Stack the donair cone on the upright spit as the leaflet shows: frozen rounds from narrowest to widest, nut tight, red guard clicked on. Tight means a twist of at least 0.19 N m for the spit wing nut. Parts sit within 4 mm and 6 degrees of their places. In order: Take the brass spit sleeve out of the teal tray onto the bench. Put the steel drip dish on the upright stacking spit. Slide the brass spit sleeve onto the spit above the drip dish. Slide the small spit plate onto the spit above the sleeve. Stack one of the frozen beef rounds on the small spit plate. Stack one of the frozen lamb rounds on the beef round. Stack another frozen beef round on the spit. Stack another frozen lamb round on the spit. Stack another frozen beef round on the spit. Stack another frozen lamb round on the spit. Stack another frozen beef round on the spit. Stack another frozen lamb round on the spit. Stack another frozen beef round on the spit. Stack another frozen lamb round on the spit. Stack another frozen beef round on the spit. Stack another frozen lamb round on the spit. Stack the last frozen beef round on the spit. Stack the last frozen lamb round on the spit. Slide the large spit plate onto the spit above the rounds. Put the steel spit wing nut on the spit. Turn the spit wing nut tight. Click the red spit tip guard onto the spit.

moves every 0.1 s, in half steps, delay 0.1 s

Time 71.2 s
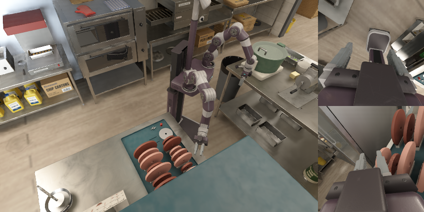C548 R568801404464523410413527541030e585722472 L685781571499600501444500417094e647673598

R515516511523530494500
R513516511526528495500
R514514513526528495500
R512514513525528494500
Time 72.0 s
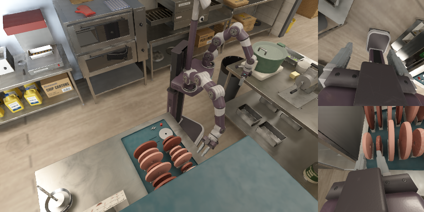C548 R574809409437556446440509579030e596719473 L685781571499600501444500417094e647673598

R503516512525524494500
R487526499517516496500
R470532489508508498500
R475522492
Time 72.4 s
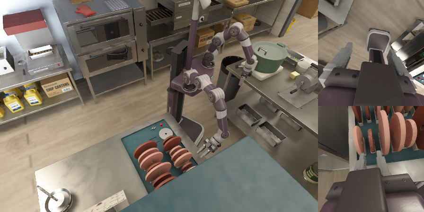C548 R572815408433564462451500587030e594725470 L686781571499600501444500417094e647673598

hold
hold
hold
hold
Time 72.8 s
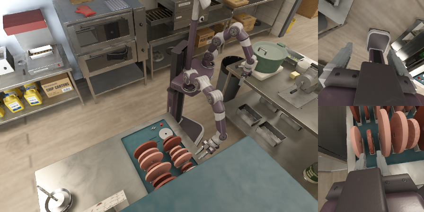C548 R571816408433564462451500587030e593726470 L685781571499600501444500417094e647673598

hold
R481520490
R462544481
R452552475
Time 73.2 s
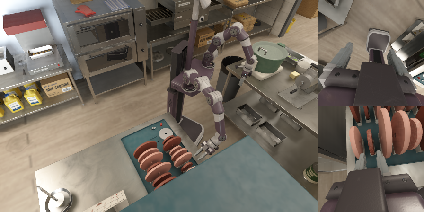C548 R567821406433564462451500587030e591731468 L686781571499600501444500417094e647673598

R450548476
R455542478
R465532484
R480516493
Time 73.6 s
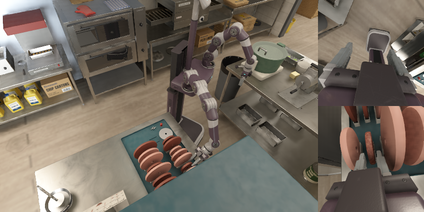C548 R558830400433564462451500587030e585741465 L685781571499600501444500417094e647673598

hold
hold
hold
hold
R498498500500498500470
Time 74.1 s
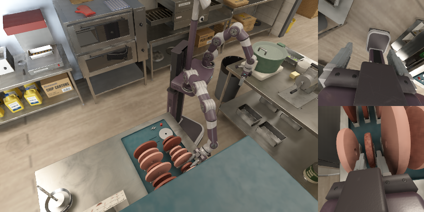C548 R557831400433564462450500587030e584742465 L685781571499600501444500417094e647673598

hold
hold
hold
R501492504
R501466504
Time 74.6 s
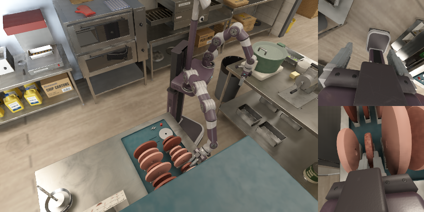C548 R557831400434564461450500586016e584741465 L685781571499600501444500417094e647673598

R500436502
R499414502
R499404502500502500500
R499400502
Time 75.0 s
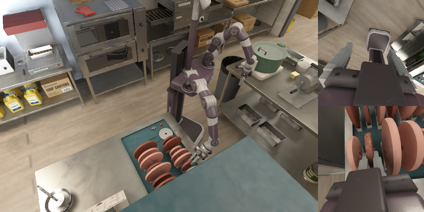C548 R557817400434564461449500586016e584726466 L685781571499600501444500417094e647673598

R498402500
R498404500
R498408500
R499422502
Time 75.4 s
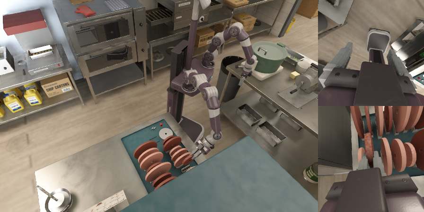C548 R557797399434564461450500586016e583711470 L685781571499600501444500417094e647673598

R499440502
R499466502
R500486502
hold
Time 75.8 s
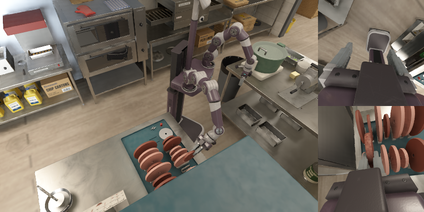C548 R557787400434565462450500587016e582706472 L685781571499600501444500417094e647673598

hold
hold
B495501505
B487502513
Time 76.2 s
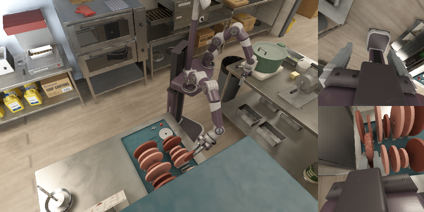C548 R557787400434564462450500587016e582706472 L685781571499600501444500417094e647673598

B477503523
B468503532
B459504540
B452505547
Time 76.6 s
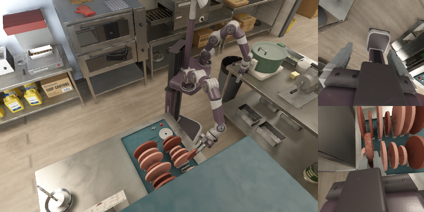C548 R564787406437564457443500582016e582705483 L678781587499600501451500413094e634672614

B445505554
B440505559
B436505563
B434506566
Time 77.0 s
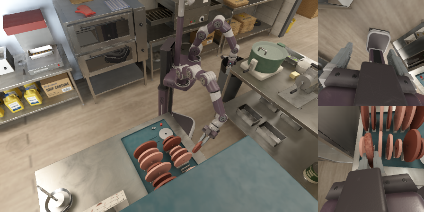C548 R575787421445564447430500572016e580706501 L657781619499600500466500406094e608673639

B432506567
B432505567
R498498500 B434505565
B437505562
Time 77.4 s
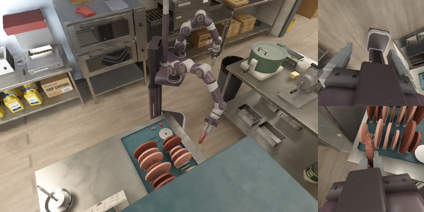C548 R585787442457564436417500556016e574706521 L625781653499600500486500401094e574673662

B441505558
B446505553
B453505546
B461504539
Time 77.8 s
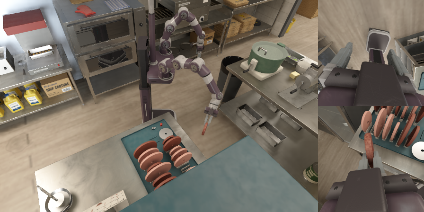C548 R589787461469564430409500541016e567706536 L593781675499600500503500400094e543673675

B470503530
B479502521
B488501512
hold
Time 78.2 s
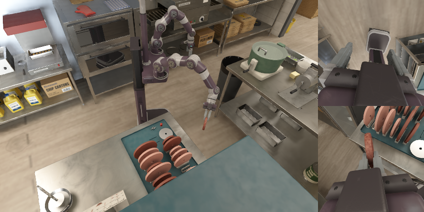C548 R590787470475564428406500533016e563706541 L576781684499600500511500401094e529673679

B495498502
B489496503
B482493506
B476491508
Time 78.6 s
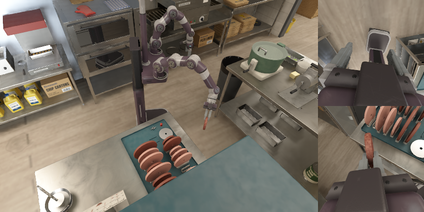C548 R590788469475564427405500532016e559706540 L574782683498600500512500401094e524673677

B469488510
B464486512
B459484514
B454482516
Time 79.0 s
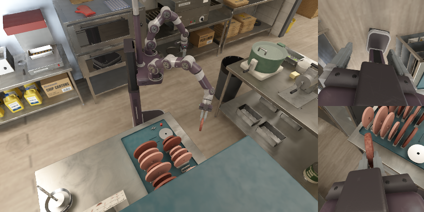C548 R582787466478564427404500529016e551705537 L559781679499600500515500401094e512673673

B449480518
B445478519
B442477520
B439476521
